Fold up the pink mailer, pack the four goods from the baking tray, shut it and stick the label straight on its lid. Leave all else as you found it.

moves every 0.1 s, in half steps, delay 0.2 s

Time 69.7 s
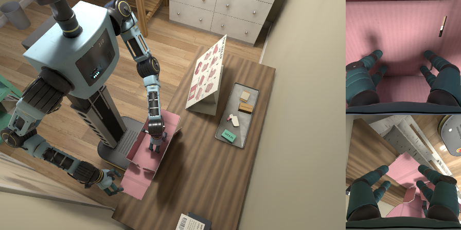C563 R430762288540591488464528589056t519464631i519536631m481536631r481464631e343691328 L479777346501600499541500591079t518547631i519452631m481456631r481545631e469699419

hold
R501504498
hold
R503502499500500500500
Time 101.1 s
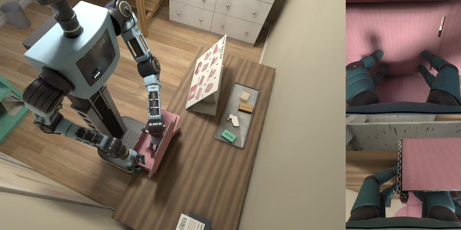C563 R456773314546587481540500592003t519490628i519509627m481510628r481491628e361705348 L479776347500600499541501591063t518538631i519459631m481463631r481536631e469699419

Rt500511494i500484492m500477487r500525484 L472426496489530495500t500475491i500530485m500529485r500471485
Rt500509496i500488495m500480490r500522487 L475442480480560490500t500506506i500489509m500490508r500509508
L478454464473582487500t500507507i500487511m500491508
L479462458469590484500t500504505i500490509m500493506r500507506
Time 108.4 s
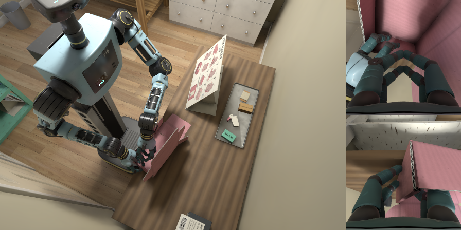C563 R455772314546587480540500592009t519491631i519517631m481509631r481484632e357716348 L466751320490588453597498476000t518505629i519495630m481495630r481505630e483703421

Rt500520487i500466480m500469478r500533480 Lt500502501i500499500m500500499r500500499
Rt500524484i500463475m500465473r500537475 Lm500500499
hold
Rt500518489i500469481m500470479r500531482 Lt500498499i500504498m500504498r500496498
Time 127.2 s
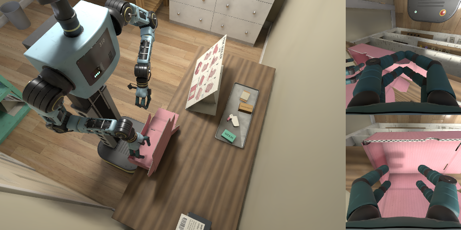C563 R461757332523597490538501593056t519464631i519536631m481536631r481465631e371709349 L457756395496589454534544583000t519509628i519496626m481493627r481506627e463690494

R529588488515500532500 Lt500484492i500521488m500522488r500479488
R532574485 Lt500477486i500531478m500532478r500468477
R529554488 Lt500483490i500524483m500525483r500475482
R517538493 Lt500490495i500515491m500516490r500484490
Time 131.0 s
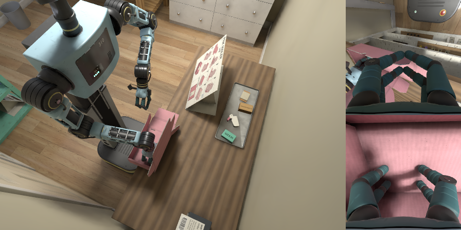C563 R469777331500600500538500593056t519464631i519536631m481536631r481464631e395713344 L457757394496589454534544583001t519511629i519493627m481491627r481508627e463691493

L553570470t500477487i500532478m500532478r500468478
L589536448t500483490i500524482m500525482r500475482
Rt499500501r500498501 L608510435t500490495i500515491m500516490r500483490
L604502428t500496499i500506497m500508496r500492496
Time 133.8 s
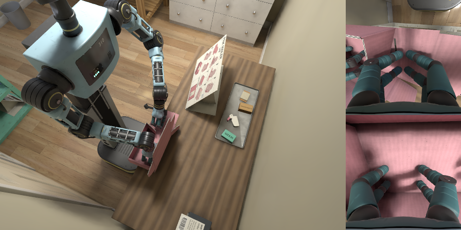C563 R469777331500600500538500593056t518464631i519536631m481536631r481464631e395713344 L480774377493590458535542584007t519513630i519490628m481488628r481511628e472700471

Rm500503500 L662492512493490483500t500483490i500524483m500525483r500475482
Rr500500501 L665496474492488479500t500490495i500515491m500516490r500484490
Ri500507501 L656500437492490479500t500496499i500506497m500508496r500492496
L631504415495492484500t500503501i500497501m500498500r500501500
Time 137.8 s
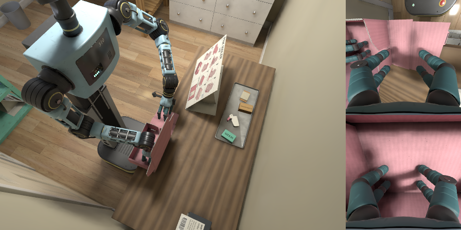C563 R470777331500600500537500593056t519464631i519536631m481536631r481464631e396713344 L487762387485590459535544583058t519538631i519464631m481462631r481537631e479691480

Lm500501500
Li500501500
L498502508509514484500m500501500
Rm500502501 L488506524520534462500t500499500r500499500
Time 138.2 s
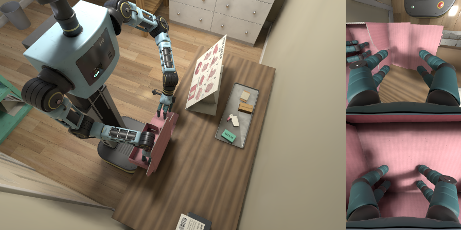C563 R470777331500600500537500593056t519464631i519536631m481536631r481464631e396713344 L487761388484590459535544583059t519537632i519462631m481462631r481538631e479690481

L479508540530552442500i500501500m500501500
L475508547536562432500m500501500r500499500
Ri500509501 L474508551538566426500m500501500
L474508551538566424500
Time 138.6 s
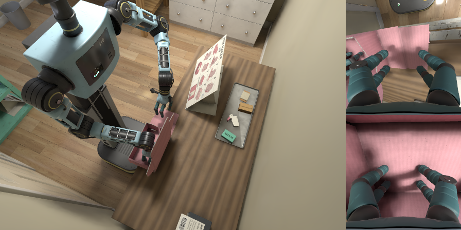C563 R470777331500600500537500593056t519464631i519536631m481536631r481464631e396713344 L485762393497595470557526578057t519537632i519463631m481463631r481537631e479690482

Rr500501501 L474510551538566424500
L472510550538566426500
Rr500501500 L471510552538566426500
R501526498 L471510552538564426500
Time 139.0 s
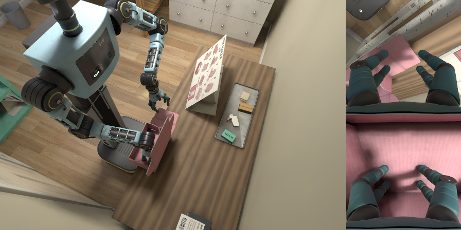C563 R470777331500600500537500593056t519464631i519536631m481536631r481464631e396713344 L481763402529594485584482552056t519536632i519464631m481464631r481537631e478691482

L477508539529550440500
Ri500510501 L487506523518532464500
L496502507509514484500
L502502501
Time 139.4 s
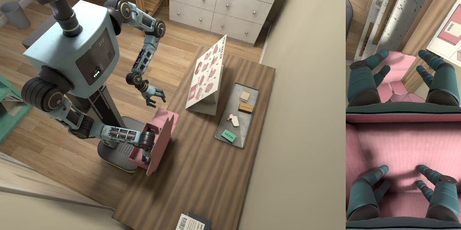C563 R470777331500600500537500593056t519464631i519536631m481536631r481464631e396713344 L477764410558580487581444517056t519536632i519464631m481464631r481536631e474693482

hold
hold
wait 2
L503502497
L503504499
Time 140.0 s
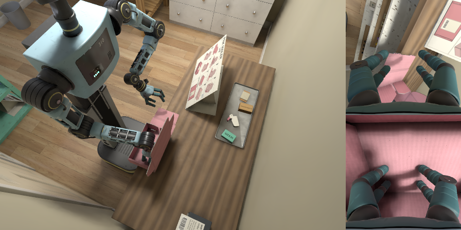C563 R470777331500600500537500593056t519464631i519536631m481536631r481464631e396713344 L477764411561578487579440513056t519536632i519464631m481464631r481536631e474694482

hold
Rm500501500
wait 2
L508530496
Rm500501501 L510558495
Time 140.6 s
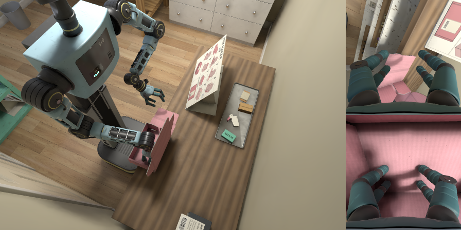C563 R470777331500600500537500593056t519464631i519536631m481536631r481464631e396713344 L477765411561578487579440513056t519536632i519464631m481464631r481536631e474694482

L513582493
L513584493500498500500
L510562495
L514534494
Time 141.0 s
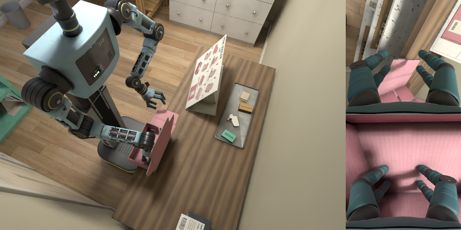C563 R470777331500600500537500593056t519464631i519536631m481536631r481464631e396713344 L478773411562578487579440513056t519536632i519464631m481464631r481536631e473696480

Rt499498500 L534512483
L558504476
L556502475
L536500484t500499500i500502500m500502500r500498500
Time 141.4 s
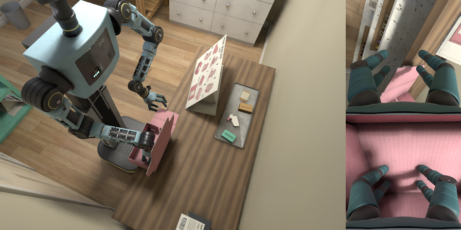C563 R470777331500600500537500593056t519464631i519536631m481536631r481464631e396713344 L481779409562578487578440514056t519536632i519464631m481464631r481536631e472698477

L514488490i500501500m500501500r500499500e513492498
L505474491497500503500
L504452493484492512500t500496499i500506499m500506499r500494499
Rt500498501 L506438495469484520500t500493498i500511498m500512498r500489498
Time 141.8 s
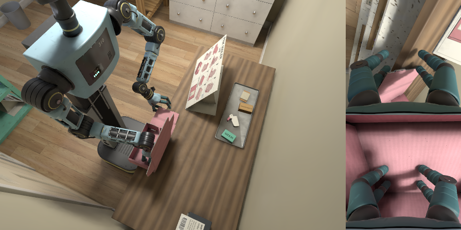C563 R470777331500600501537499593056t518464631i519536631m481536631r481464631e395713344 L486778407562578487579440514055t519536632i519464631m481464631r481536631e474697476

L505438491456476526500t500489498i500517497m500518497r500483497
L506448487454470528500t500501501i500498501m500499501r500502501
L505458483454466528500
Rm500501500 L505464478454464528500t500504501i500492502r500508502
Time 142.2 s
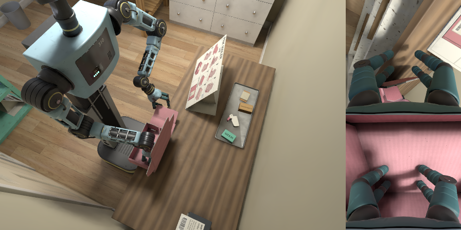C563 R470777331500600500537500593056t518464631i519536631m481536631r481464631e396713344 L486769406555581479582452530035t519527630i519476629m481475629r481524629e476692482

L503468471453462531500t500501500m500495501
L500472465451458535500i500499500r500501500
L498476460453456538500m500499500
Rm500500501 L495476456452456540500t500499500i500501500r500499500
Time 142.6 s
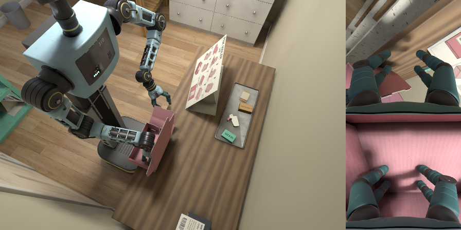C563 R470777331500600500537500593056t519464631i519536631m481536631r481464631e396713344 L486763403547582468580476555047t519532631i519468631m481466632r481532631e476688488

L498472451455456543500t500496499i500507499m500506499r500493499
L502468446457456543500t500492499i500512498m500512498r500488498
L506466441459456546500t499500500i500499500m500503500r500501500
L505466437459458546500t500503500r500504500
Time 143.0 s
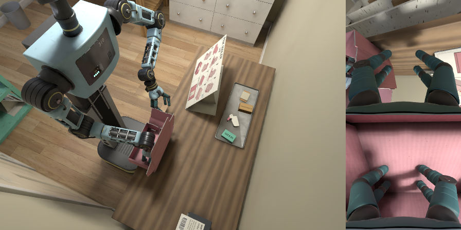C563 R470777331500600500537500593056t519464631i519536631m481536631r481464631e396713344 L485759396538582457565510576042t519530631i519471631m481468631r481529631e474687490

L494466425462466543500i500494501e504514480
L482470415466474536500i500496500
L471480410478484525500
L468492408488492513500t500496500i500504500m500505500r500495500
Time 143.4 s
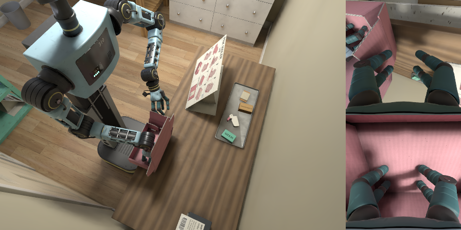C563 R470777331500600500537500593056t519464631i519536631m481536631r481464631e396713344 L484753386529579446540541582044t519531631i519471631m481470631r481530631e474688489

L470508415491498508500r500495500
L474524427492502506500t500499500i500502500m500503499r500498500
Rt500499500 L482536449t500494499i500508498m500510497r500490498
L490542465t500503500i500492501m500496500r500504500
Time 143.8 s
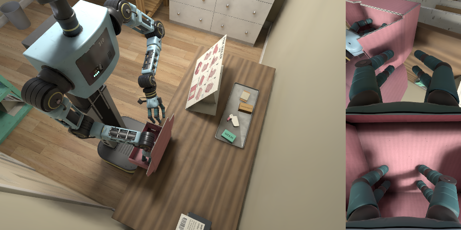C563 R470777331500600500537500593056t519464631i519536631m481536631r481464631e396713344 L479752372525577441532551580036t519528631i519475630m481473631r481527631e474695480

Rm500501500 L493546477503500499500i500489502
Rt500499501 L495546484511498493500t500504501m500493501r500506501
L496542484524498484500i500490501
L496538484536496478500i500498500m500501500r500499500
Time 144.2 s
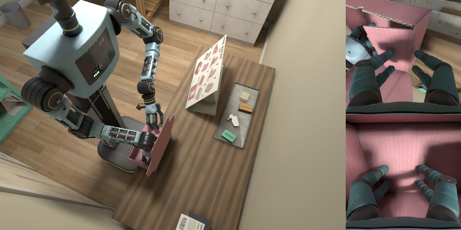C563 R470777331500600501537499593056t519464631i519536631m481536631r481464631e396713344 L477758367524576440532552579041t519530631i519472631m481472631r481528631e471699474

Rm500500501 L498532487538496478500t500496499i500509499m500507499r500494499
Rm500500501 L499528489533498483500t500494499i500514498m500510498r500491498
Rm500500501r500501501 L502528494525498487500t500495499
Ri500510500m500499500 L503530497522498490500t500500501i500501500m500500501r500501500
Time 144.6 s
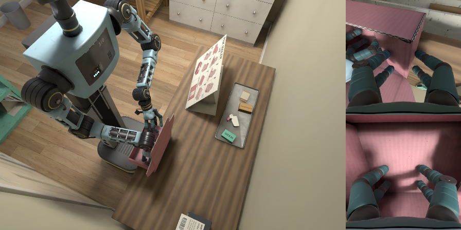C563 R470777331500600500537500593056t519464631i519536631m481536631r481464631e396713344 L476764365533582453536535587041t519528631i519470631m481474631r481526631e469704466

L503534497520498489500t500498500i500503500m500502500r500498500
Ri500509500 L503534497518500491500t500496499i500504499m500504499r500496499e498508466
L503534499515500492500t500494499i500508499m500506499r500493499
L504530499512500495500i500509499m500506499r500493499
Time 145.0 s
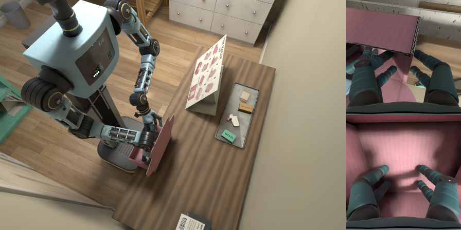C563 R470777331500600500537500593056t519464631i519537631m481537631r481464631e396713344 L476768365539585463537522590036t519526631i519474630m481479630r481522630e467706459

Ri500509501 L504526499509500497500t500495499i500509498m500506499r500493499
Rt500498500 L504522499511500497500t500495499i500508498m500507498r500492498
Rr500500501 L503514497519500493500t500493498i500508498m500509497r500490497
Rr500500501 L503508497528500490500t500493499i500509498m500510497r500489497
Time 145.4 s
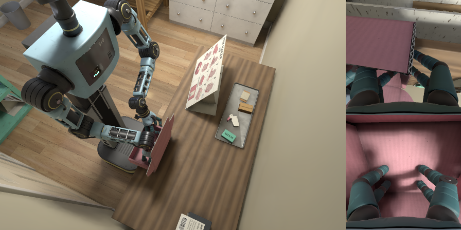C563 R470777331500600500537500593056t519464631i519536631m481537631r481464631e396713344 L476772365542585469537515592024t519521630i519480629m481484629r481518629e467707455

Rr500501500 L503504499526500489500i500510498m500510497r500487497
Rr500500499 L504504501t500493498i500512497m500511496r500486495
Rr500499500 L506502506t500492497i500514496m500511496r500483494
Rm500498501r500500501 L506500508t500491497i500515495m500512495r500481492
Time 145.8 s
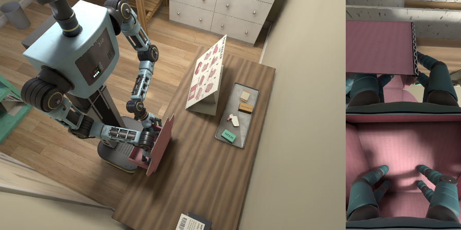C563 R470777331500600500537500593056t519464631i519537631m481537631r481464631e396713344 L476772365546586479538502593023t519519630i519480629m481486629r481518630e466708450

Rr500500501 L508500509i500517495m500513495r500480492
Ri500508502 L506498506t500492497i500519494m500515494r500480491
Rr500499501 Lt500492497i500520493m500517493r500479491
R498520499t500504501i500499501m500494500r500505500 L506498506t500491497i500522492m500519492r500479490
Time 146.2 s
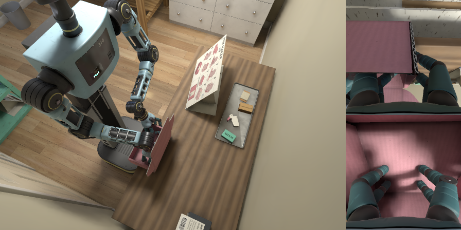C563 R470777331500600500537500593056t519464631i519537631m481537631r481464631e396713344 L476772366547586480538501593021t519517629i519480630m481486629r481517630e466708449

R493498502i500496500m500495500 Li500523491m500520491r500478489
R488470505t500505500e481500513 Lt500490496i500525490m500521490r500477488
R483442507t500505500m500495500r500505500 Li500525489m500522489r500476487
R482420511499494497500t500505500i500495500m500495500r500505500 Lt500488495r500474486
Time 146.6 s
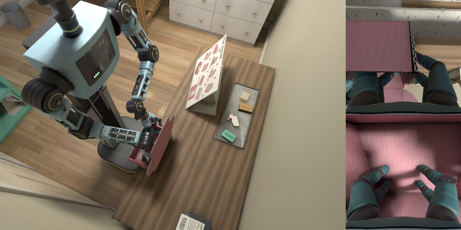C563 R469777331500600500538500593053t519467631i519536631m481534631r481467631e395713344 L477772366547586481538500593020t519517629i519481630m481486629r481516630e466708450

R487424521502470488500t500505500i500495500m500495500r500505500 Lt500487495i500522490m500521489r500473486
R497440530507440477500t500505500i500495500m500495500r500505500 Lt500488495m500520489r500473485
R510454536509416469500t500505500i500495500m500494500r500505500 Lt500490497i500515493m500519490r500477488
R515460540511404466500t500505500i500494500m500494500r500505500e459496456
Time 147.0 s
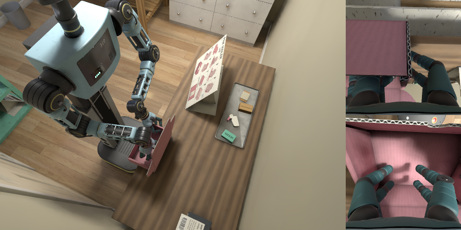C563 R467765333503600501530499595042t519473631i519531631m481529631r481472631e391713345 L477772367547586481538500593003t519512627i519492626m481492627r481511628e466708450

R517460541511402464500t500505500i500494500m500494500r500505500
R516460543511400464500t500505500i500494500m500494500r500505500 Li500516491m500520490
R514460542512400462500t500505500i500494500m500494500r500505500 Li500517491
R516460543512400462500t500505500i500494500m500494500r500505500e491492441
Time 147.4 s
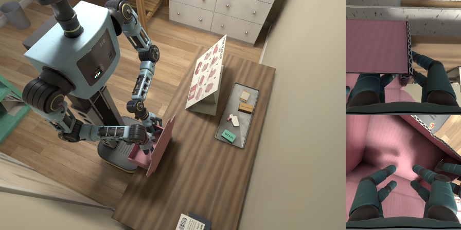C563 R470759339518598512479492597029t519479631i519524631m481522631r481478631e385712339 L477772367547586481538500593004t519512628i519491627m481491627r481511628e466707450

R517462541514400462500t500505500i500494500m500494500r500505500e501492442
R517462541513406464500t500505500i500494500m500494500r500505500e512492447
R512472529508430473500t500505500i500494500m500494500r500505500
Rt500505500i500494500m500494500r500505500
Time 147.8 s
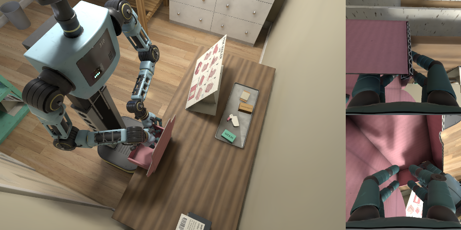C563 R473753346526592531430496571016t519485631i519517631m481515631r481484631e383711329 L477772367547586481538500593004t519512629i519492627m481491628r481511629e466707450

R500492508502484492500t500505500i500494500m500494500r500505500
R499498504t500505500i500494500m500494500r500505500 L497498501
Rt500505500i500494500m500495500r500505500
Ri500494500r500505500
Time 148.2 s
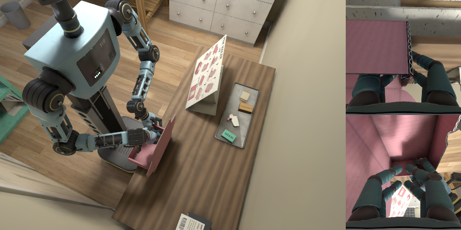C563 R475750349526588539415501553003t519491631i519511631m481509631r481489631e384710324 L477772367547586481538500593004t519512629i519492627m481491628r481511629e466707450

Rt500505498i500493497m500492497r500507498
Rt500509495i500487493m500486493r500512494 Lt500491497i500518490r500477487
Rt500505498i500494497m500493497r500505498 L497498503
Rr500505498 L494498505
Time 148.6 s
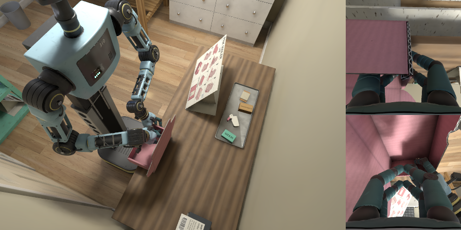C563 R475750349526588540415502553000t519495631i519507632m481505632r481493631e384710324 L477772367547586481538500593004t519512629i519492627m481491628r481511629e466707450

Ri500494498
Rt500503498
Rm500495497
Ri500494497
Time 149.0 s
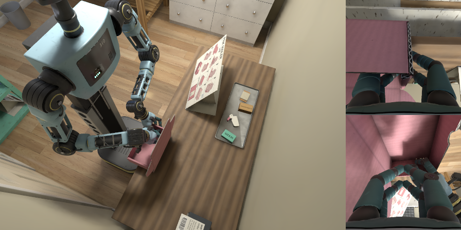C563 R475750349526588540415502553000t519495631i519507632m481505631r481493631e384710324 L477772367547586481538500593004t519512629i519492627m481491628r481511629e466708450

Rt500503499r500505498
R499500504
R518504531500504500500i500495498r500504498 L497498501
R541512565500508500500m500495498 Lt500492497i500517491m500517492r500479489
R558520589500508500500e557514553 L497502501t500495498i500513493m500513494r500483491
R566526598r500504498e564512557 L499504502t500497499i500510494m500510496r500486493
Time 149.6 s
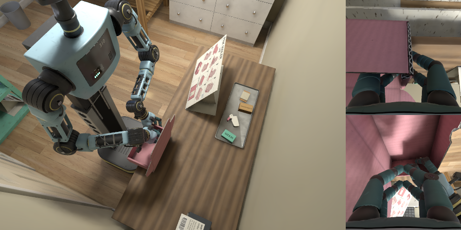C563 R476750351527588540416501554000t519494631i519507631m481505631r481493631e385711325 L477771367547586481538500593004t519512629i519492627m481491628r481511629e466708450

R554526577e552506548 Lt500499500i500508496m500508497r500488495
R535524550t500502499i500496498 L499502502t500498499i500509495m500510496r500486493
R515524526 Lt500496499i500510495r500485493
R503526509 Lt500499500i500505497m500506498r500489495
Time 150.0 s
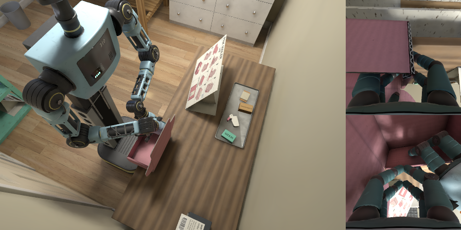C563 R486755364527588539417501556000t519494631i519507631m481505631r481493631e394712333 L477772367547586481538500593005t519513630i519492627m481491628r481511629e466708450

R501530504i500496498 Lt500498499i500507496m500507497r500488494
R502540501m500496498 Lt500497499i500508496m500509497r500486494
R502540501t500505498i500493498m500492496r500507497 Lt500496498i500509495m500510495r500485492
Rt501514492i500479489m500478486r500522487 Lt500496499m500510496
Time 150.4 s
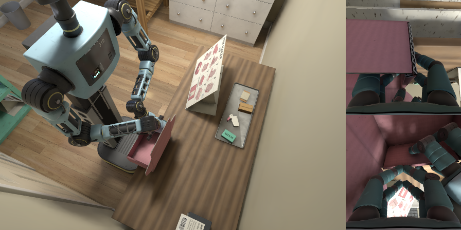C563 R487757366528588538417502556000t518494631i519506629m481505631r481493631e396712334 L477772367547586481538499593006t519514630i519492627m481491629r481512629e466707450

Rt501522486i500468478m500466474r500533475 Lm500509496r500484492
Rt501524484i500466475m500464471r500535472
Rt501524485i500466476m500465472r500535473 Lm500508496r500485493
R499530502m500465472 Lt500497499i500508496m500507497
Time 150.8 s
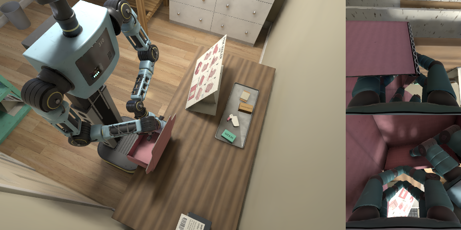C563 R487758366528588538417502556000t518496629i519505628m481504630r481494630e397712334 L477772368547586481538500593005t519513630i519492627m481492629r481513629e466707450

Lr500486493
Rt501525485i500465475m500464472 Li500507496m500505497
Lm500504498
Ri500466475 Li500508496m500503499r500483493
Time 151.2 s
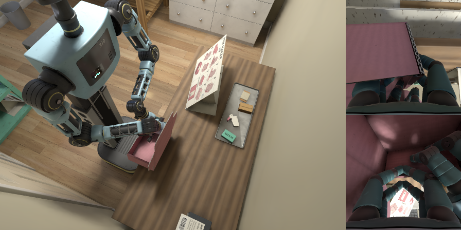C563 R487762366527588538417501556000t518495630i519504629m481504630r481494630e396713334 L477772367547586481537500593005t519513630i519492626m481494628r481515630e466708451

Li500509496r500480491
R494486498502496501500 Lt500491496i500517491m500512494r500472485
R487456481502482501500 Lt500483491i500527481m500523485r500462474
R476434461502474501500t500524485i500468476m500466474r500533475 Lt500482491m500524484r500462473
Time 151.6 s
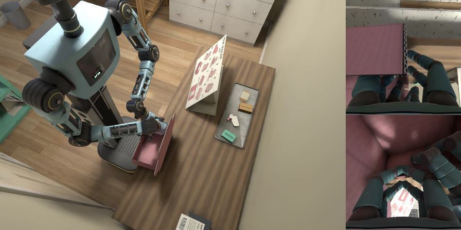C563 R487762366528588538417502556000t518495630i519504629m481504630r481494630e396712334 L477772368547586482537500593005t519513630i519492626m481494628r481515630e466708451

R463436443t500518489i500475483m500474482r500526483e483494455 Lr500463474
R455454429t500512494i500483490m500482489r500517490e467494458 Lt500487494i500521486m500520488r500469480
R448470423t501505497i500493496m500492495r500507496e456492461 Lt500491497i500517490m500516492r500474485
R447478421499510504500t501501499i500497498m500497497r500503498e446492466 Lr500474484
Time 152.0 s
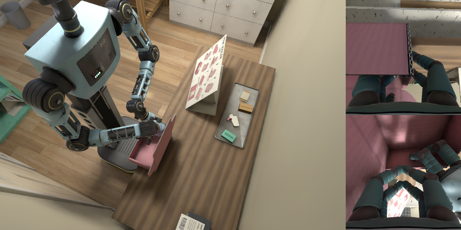C563 R483753360523588541412501547000t518495630i519505630m481504630r481494630e395712329 L477772367547586481538500593003t519512629i519493626m481493628r481512629e466708450

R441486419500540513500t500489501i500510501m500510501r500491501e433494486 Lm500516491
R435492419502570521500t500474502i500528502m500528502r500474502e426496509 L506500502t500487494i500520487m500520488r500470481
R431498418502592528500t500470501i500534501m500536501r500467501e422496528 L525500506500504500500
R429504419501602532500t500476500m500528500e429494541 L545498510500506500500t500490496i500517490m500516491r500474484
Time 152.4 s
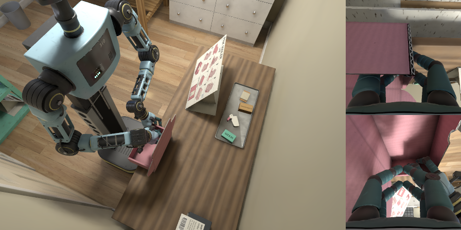C563 R475750347525589539417498556005t518488631i519509630m481509630r481489630e387711324 L477772367547586481538500593004t519513630i519493626m481493628r481512629e466708450

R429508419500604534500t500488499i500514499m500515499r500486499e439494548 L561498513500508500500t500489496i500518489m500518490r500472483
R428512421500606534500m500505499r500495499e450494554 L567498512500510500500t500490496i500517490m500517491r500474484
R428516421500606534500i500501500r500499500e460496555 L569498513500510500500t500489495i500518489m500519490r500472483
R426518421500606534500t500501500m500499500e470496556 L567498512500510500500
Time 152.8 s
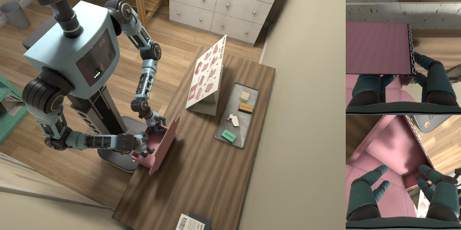C563 R464751334527593526459487590063t518460632i519539631m481540631r481460631e375710329 L484772368546586480541499591003t518513630i519493626m481492628r481512629e469706452

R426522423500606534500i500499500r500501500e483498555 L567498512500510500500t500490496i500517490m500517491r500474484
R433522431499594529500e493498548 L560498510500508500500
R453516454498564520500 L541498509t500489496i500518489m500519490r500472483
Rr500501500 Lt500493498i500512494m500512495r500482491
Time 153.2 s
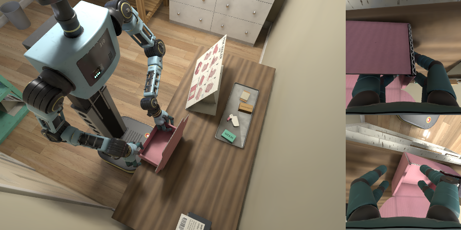C563 R453754321521597513518483597063t518461631i519539631m481539631r481460631e370709338 L495772370545586477546499589003t518513629i519493626m481492628r481512629e474703455

Rt500501500i500499500m500499500 Lt500499500i500502499m500502499r500497499
Rr500501500 Lt500502500i500498500m500498500r500502500
Lt500503500i500496500m500496500r500503500
Lt500506500i500493501m500491501r500506500
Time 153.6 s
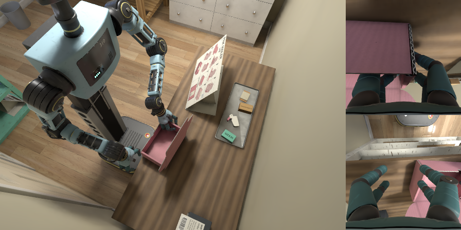C563 R449755317517598508539486591061t518461631i519539631m481539631r481461631e369709342 L499772370544587477547499588005t518514630i519492626m481491629r481513630e476702456

Lt500507500i500489503m500489501r500508500
Lt500505501i500490504m500490502r500507501
Lt500503501i500492503
L498498499t500508501i500488502m500490501r500509501
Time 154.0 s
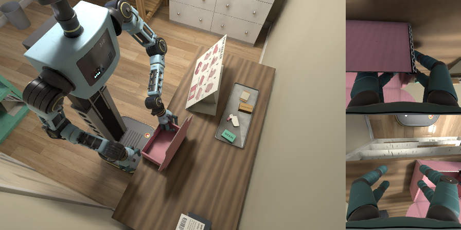C563 R448755317517598508539486591061t518462631i519539631m481538631r481461631e369709342 L499772370545586477547499588020t518521630i519484628m481482629r481520630e476702456

L501496498500494500500m500491501
L503492497500490500500t500506500
L504488495500486500500
L501474496498488499500t500508500i500491500m500491500r500509500
